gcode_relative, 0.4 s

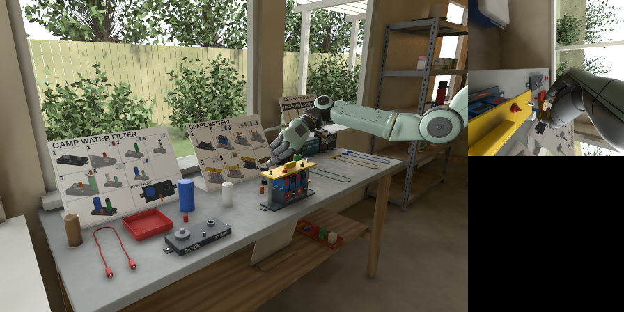R 783 171 177, 68 22 -70, -29 96 2, 11, tips 19 35 149, 21 77 150, 8 54 75, -14 52 67. Base. Camera 304 1008 481, 59 -76 -28, -79 -61 -1

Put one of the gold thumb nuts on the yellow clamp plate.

G91 G1 X-0.8 Y-1.1 Z-8.4 A0.0 B0.1 C0.1 S0.0
M100 (thumb) -0.9 -8.5 2.6
M100 (index) -1.2 8.2 3.2
